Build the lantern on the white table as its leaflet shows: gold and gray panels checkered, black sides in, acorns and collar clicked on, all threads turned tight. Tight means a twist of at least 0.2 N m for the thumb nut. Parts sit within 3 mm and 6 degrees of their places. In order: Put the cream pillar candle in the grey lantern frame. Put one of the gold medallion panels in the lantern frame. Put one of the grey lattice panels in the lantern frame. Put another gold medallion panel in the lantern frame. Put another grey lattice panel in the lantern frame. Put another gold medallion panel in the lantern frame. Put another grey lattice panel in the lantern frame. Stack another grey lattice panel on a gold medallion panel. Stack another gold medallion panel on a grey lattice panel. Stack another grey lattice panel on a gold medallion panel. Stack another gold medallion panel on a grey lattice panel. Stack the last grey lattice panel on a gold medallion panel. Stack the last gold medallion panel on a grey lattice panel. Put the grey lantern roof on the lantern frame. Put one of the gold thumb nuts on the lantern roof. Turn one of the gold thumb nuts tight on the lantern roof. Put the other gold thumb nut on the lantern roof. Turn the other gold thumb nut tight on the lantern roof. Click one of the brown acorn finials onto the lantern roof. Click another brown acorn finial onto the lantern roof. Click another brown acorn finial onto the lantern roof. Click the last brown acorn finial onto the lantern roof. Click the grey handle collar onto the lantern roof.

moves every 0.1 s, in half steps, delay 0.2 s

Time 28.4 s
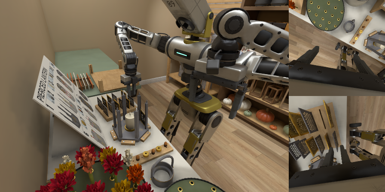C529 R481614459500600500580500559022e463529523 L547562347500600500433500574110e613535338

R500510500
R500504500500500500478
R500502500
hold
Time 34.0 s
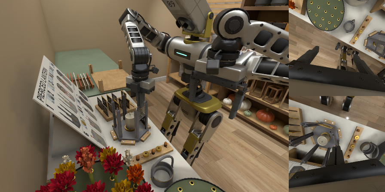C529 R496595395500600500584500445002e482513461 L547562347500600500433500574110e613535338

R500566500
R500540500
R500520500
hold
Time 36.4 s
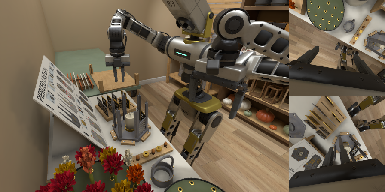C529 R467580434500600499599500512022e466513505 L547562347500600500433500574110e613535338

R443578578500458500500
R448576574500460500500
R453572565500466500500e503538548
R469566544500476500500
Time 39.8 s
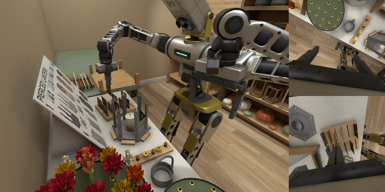C529 R448594460500600499584500555002e465527529 L547562347500600500433500574110e613535338

R542424402498586499500e508438415
R546436395496594498500e513442409
R548446392496598500500e523444405
R547456389496600503500
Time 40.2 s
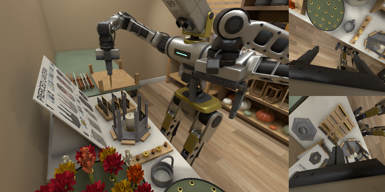C529 R456573443500600498600500506002e467514515 L547562347500600500433500574110e613535338

R547468389496600503500
R546480391496600503500
R547490394496600503500
R547500394498600504500e562484388
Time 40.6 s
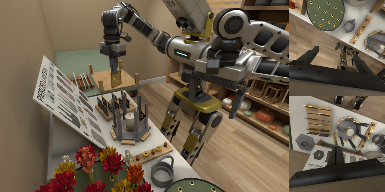C529 R467564419497600497578500438002e473503493 L547562347500600499433500574110e613535338

R543518401498592504500
R538538414498580504500
R523554449498550504500
R509558480499520502500
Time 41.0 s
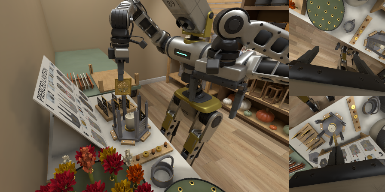C529 R477564397493600499518500402002e486500469 L547562347500600499433500574110e613535338

R499540497
R500520500
R500506500500500500500
hold
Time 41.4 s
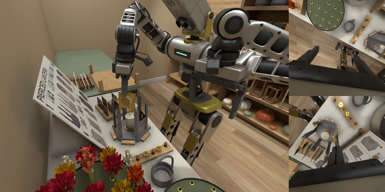C529 R480574390492600500495500400002e489505460 L547562347500600500433500574110e613535338

hold
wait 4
R500502500
R500506500
R502510501
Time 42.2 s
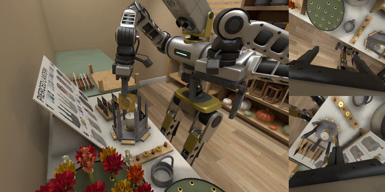C529 R480575390492600500495500400002e489505460 L547562347500600500433500574110e613535338

R504512502
R503510499
R500508500500500496500
R497510501501500494500
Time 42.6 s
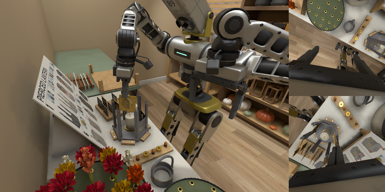C529 R481577390492600500495500400002e488505460 L547562347500600500433500574110e613535338

R497510501499500493500
R497510501499500493500 L500500500
R497506501
hold
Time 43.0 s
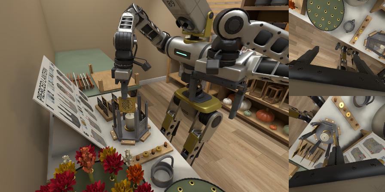C529 R480579390496600500495500400002e487507460 L547562347500600500433500574110e613535338

hold
R498524499499500497500
R496554500499500493500
R497578501
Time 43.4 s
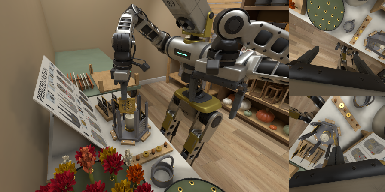C529 R480580390497600500495500400002e486508460 L547562347500600500433500574110e613535338

R500588500e476550489
R502594501e477554487
R500592500e477560487
R500582500e483554489
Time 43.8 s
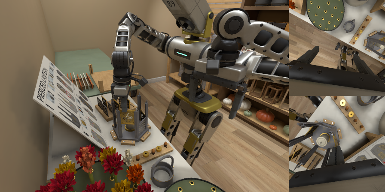C529 R479600390500600500495500400002e480519457 L547562347500600500433500574110e613535338

R500566500e491542491
R500542500e493530496
R500520500e493520501
R500506500
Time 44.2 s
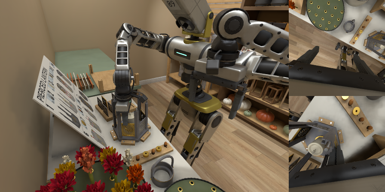C529 R479614390500600500495500400002e478527456 L547562347500600500433500574110e613535338

hold
hold
R500502500500500500520
R500496500
R500470500
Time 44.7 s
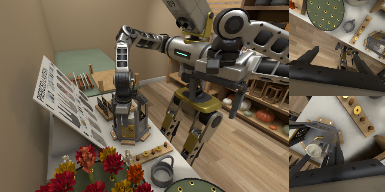C529 R479615390500600500495500400002e477530456 L547562347500600500433500574110e613535338

R500438500
R500404500
R499380502
R496368507500504500500
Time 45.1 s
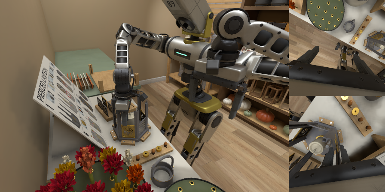C529 R479606390500600500495500400022e478523458 L547562347500600500433500574110e613535338

R489374519500510500500
R472400551500524500500
R455434585501538498500
R443478608501550498500
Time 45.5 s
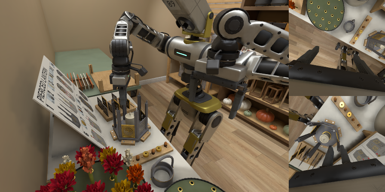C529 R478582392500600499491499400022e479513463 L547562347500600500433500574110e613535338

R440516613501554498500e476476597
R443550608502550501500
R448570599502546501500e469516581
R453586590501542498500e459544575
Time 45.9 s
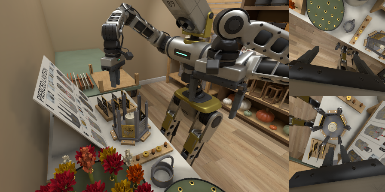C529 R467575413500600499459499409022e474505483 L547562347500600500433500574110e613535338

R455594585501540498500e456564572
R459596578502536501500e461572567
R464592569502532501500e466576561
R475580546500522500500e478560540
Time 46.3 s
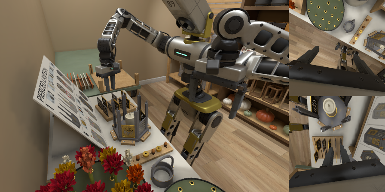C529 R456593432500600500432500427022e466513500 L547562347500600500433500574110e613535338

R486564525500512500500
R495540509
R498518504
R500506500
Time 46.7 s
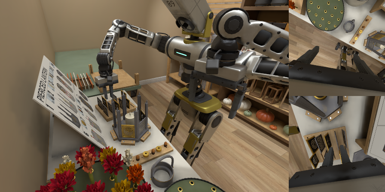C529 R450610443500600500420500440022e461526508 L547562347500600500433500574110e613535338

R500502500
hold
hold
hold
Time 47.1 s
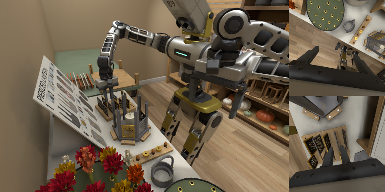C529 R450613443500600500420500440022e460527508 L547562347500600500433500574110e613535338

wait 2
R501514498e496514503
R503528499499502502500e492530502
R502530501e494526503
R500520500500500500500e496514498
R500510500
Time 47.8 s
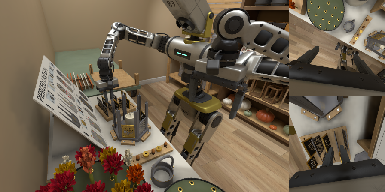C529 R450615443500600500420500441022e460530508 L547562347500600500433500574110e613535338

R501504498500500500478
hold
R500502500
hold
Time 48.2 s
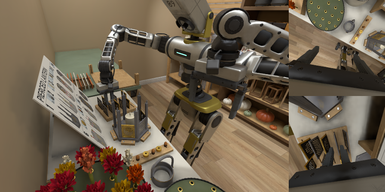C529 R450618443500600500419500441002e459532508 L547562347500600500433500574110e613535338

hold
R500472500
R500438500
R500400500500498500500
R502380496500494500500
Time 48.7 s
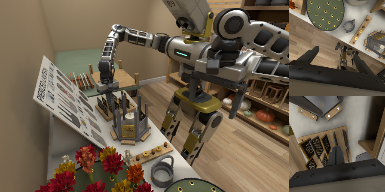C529 R450614443500600500419500441002e460529509 L547562347500600500433500574110e613535338

R506370485500470500500
R510374469502444501500
R515396456504420502500
R519420449504404502500
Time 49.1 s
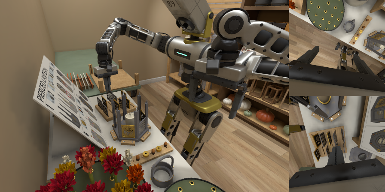C529 R451592442499600499425499433002e463522512 L547562347500600500433500574110e613535338

R518438446501398503500e506482455
R518448446499398502500e506486455
R519458444499398502500e504494455
R519466444499396502500e503500454
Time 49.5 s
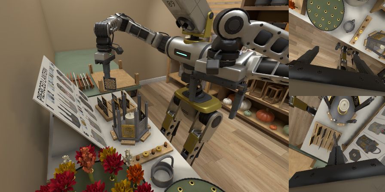C529 R455573432498600500483500402002e465516503 L547562347500600500433500574110e613535338

R519474444498396504500
R521482445498396504500
R521492445496396503500
R519498444497398501500
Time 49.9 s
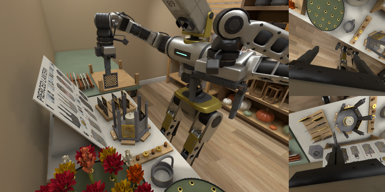C529 R459565420497600498556500417002e465515493 L547562347500600500433500574110e613535338

R519506444497398501500
R522510444497396501500
R523512446496400500500
R519518453496410500500
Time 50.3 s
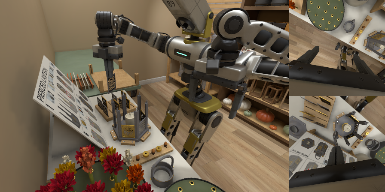C529 R463565408499600494598499479002e466519483 L547562347500600500433500574110e613535338

R512536470497438501500
R506552485500468500500
R503542495
R501520498498498499500
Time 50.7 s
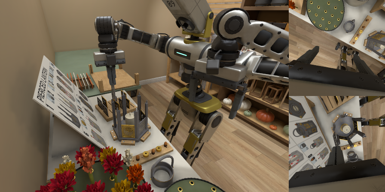C529 R467569399503600493591500540002e467525474 L547562347500600500433500574110e613535338

hold
hold
R500500500
hold
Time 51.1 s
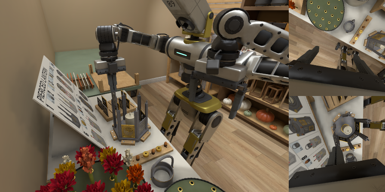C529 R468575398504600493589499545002e466528474 L547562347500600500433500574110e613535338

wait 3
R500502500
R499506502501500503500
R499510502
R498510504e500496504
R498510504
R500508500502498501500
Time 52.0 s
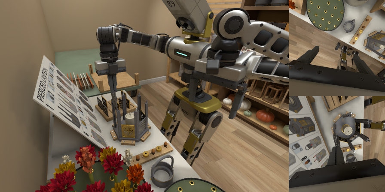C529 R468576398503600493589500545002e466528474 L547562347500600500433500574110e613535338

R501510498505498503500
R502510496507500504500
R502510496507502504500
R501506498
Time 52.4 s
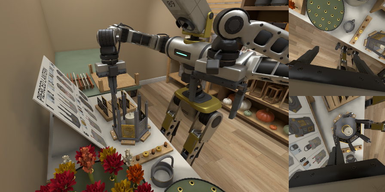C529 R468579398502600495589500546002e467528472 L547562347500600500433500574110e613535338

hold
hold
R501526498504500502500
R502554496506500501500
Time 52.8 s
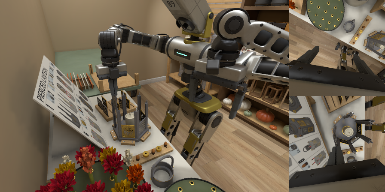C529 R468580398501600497589500545002e467528471 L547562347500600500433500574110e613535338

R501578498506500501500
R500588500502500501500
R500594500
R500592500
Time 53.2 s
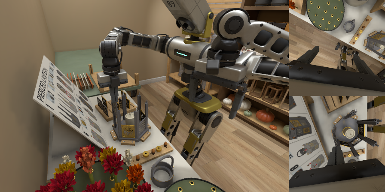C529 R468592397500600501589500545002e467535469 L547562347500600500433500574110e613535338

R500582500
R500566500
R500542500
R500520500
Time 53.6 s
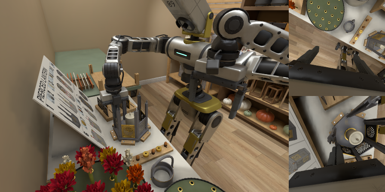C529 R468609397500600500589500545002e466543468 L547562347500600500433500574110e613535338

R500506500
hold
hold
R500500500500500500520
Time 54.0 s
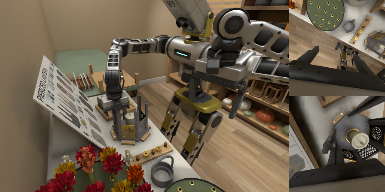C529 R468615397500600500589500545002e466546468 L547562347500600500433500574110e613535338

R500496500
R500474500
R500444500
R500414500
R500392500
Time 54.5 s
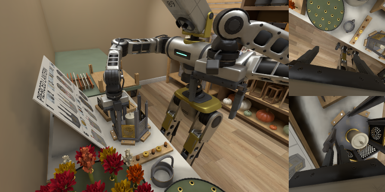C529 R468613397500600500589500545022e466545468 L547562347500600500433500574110e613535338

R498380504
R496380511500498500500
R484394537500496500500
R470416568500494500500
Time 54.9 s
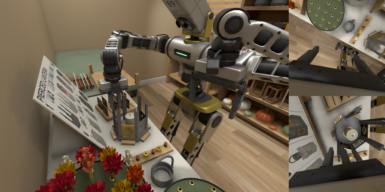C529 R468591397499600500589500545022e467534469 L547562347500600500433500574110e613535338

R458454593501492498500e477474588
R452490608501492498500
R451522610500492500500
R451542605502492501500
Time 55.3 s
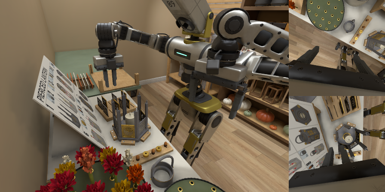C529 R462573410500600500587501549022e464525482 L547562347500600500433500574110e613535338

R456560597503492499500
R459574591501492498500
R462582586500492500500
R465586581502494501500
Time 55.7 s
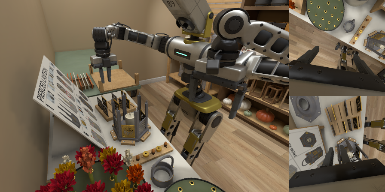C529 R452581433499600500584501554022e459530504 L547562347500600500433500574110e613535338

R468586574502494501500e507536561
R472580564500494500500e510528551
R480570544
R489558524
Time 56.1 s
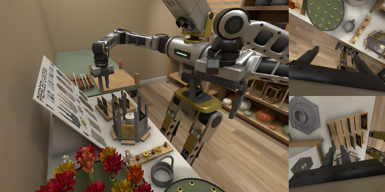C529 R444599450500600500581500558022e460539520 L547562347500600500433500574110e613535338

R495536509
R499518502
hold
R501502498
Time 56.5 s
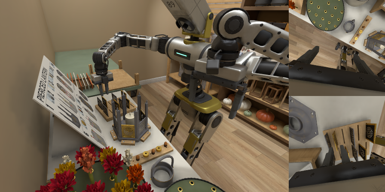C529 R441612457500600500580500560022e461544525 L547562347500600500433500574110e613535338

hold
hold
R500500500
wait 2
R500514500
R497528501501500498500
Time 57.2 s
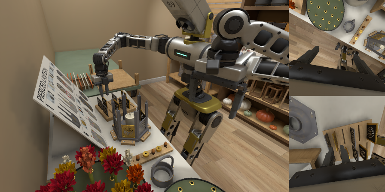C529 R441612456500600500580500560022e461545525 L547562347500600500433500574110e613535338

R497530501
R498522499
hold
R500502500500500500478
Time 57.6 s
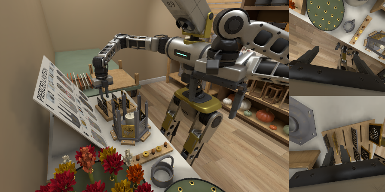C529 R440617456500600500580499560022e460546524 L547562347500600500433500574110e613535338

R500500500
hold
R500502500
hold
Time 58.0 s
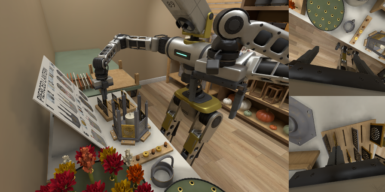C529 R440618456500600500580499560002e460547524 L547562347500600500433500574110e613535338

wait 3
R500476500
R500448500
R500414500
R501394498500496500500
R511386483500478500500
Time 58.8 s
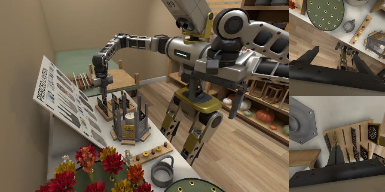C529 R440613456500600500580500560002e460545524 L547562347500600500433500574110e613535338

R523394467498454499500e499452477
R536418451499432497500
R543442442499416497500
R546458434498408495500
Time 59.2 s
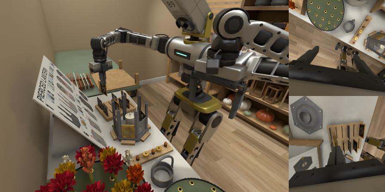C529 R443590453500600499569500572002e461536523 L547562347500600500433500574110e613535338

R546462434498408495500
R547466435500408496500
R546466436499408497500
R546466436500408496500e505478429
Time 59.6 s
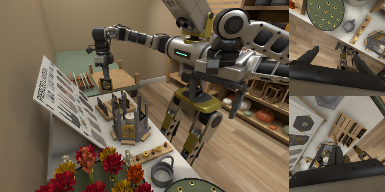C529 R454578438504600500502499600002e459531507 L547562347500600500433500574110e613535338

R546466436502408496500e509478425
R543468439501412498500
R539478446501422498500
R526508466501448498500
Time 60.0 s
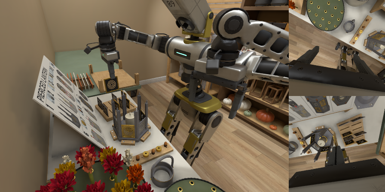C529 R463572426505600504445499584002e460528495 L547562347500600500433500574110e613535338

R510536485501474498500
R502536496
R500518500
hold
